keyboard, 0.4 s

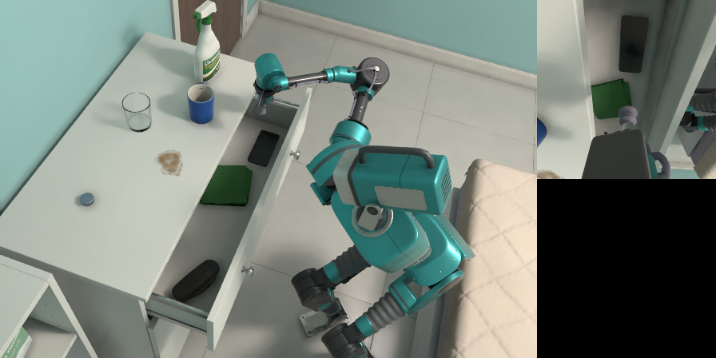R 74 1174 1136, -3 100 6, 100 3 -1, 40. Camera 1405, 6 80 60, 100 -8 0

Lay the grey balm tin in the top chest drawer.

> a62 r15 s49 q15 j4
